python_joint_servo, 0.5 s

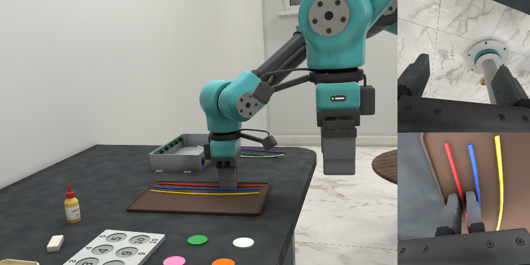R joints -24 78 55 -22 58 -143, 759 84 16, -1 0 -100, 0 100 0, 12. L joints 10 26 114 -31 41 14, 541 409 170, 0 0 -100, 0 -100 0, 94. Camera 573 1047 350, 24 -95 -21, -97 -23 -8
right.servo_j([-0.423, 1.355, 0.964, -0.378, 1.014, -2.490])
right.gripper.move(0.012)
left.servo_j([0.168, 0.450, 1.989, -0.540, 0.716, 0.246])
left.gripper.move(0.094)

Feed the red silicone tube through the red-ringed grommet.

right.servo_j([-0.425, 1.346, 0.971, -0.380, 1.014, -2.487])
right.gripper.move(0.000)
